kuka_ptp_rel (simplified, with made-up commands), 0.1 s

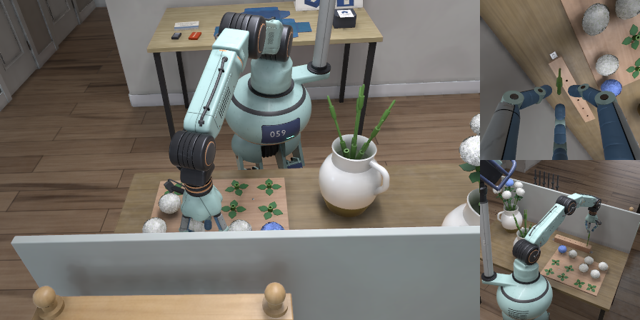R joints 34 53 54 4 67 -138, 538 -367 204, -1 0 -100, -22 97 1, 31, tips 0 -23 147, 20 12 146, -20 12 146. Torso joints 285. Base. Camera 1179 -424 930, -76 18 -63, 28 96 -6

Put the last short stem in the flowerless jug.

PTP_REL {A1 -0.02, A2 0.74, A3 0.24, A4 0.03, A5 -0.98, A6 -0.06}
GRIP(21.7)
SET_index({index_x -1.0, index_y -0.5, index_z 0.5})
